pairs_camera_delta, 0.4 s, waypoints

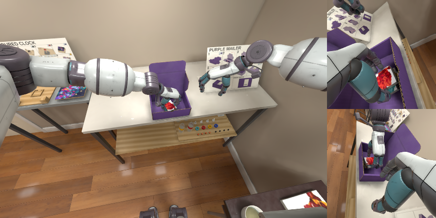R 259 -98 665, 0 62 78, -93 -28 22, 74, tips 22 11 154, 30 105 155, 6 105 154. L 41 -26 784, -5 51 86, -91 33 -25, 66, tips 21 -14 153, 30 -102 155, 6 -100 155. Base. Head -4 53. Camera 1511, 0 -61 -80

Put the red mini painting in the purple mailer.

R: position x=+0 y=+0 z=+0 grip=-1 thumb thumb_x=+0 thumb_y=+0 thumb_z=+0 index index_x=+0 index_y=+0 index_z=+0 middle middle_x=+0 middle_y=+0 middle_z=+0 | L: position x=+0 y=-6 z=-9 rotation rx=-0.5 ry=-0.4 rz=-0.9 grip=+1 thumb thumb_x=+0 thumb_y=+1 thumb_z=+0 index index_x=+0 index_y=+0 index_z=+0 middle middle_x=+0 middle_y=-1 middle_z=+0 | base forward=+0 left=+0 turn_left=+0.0
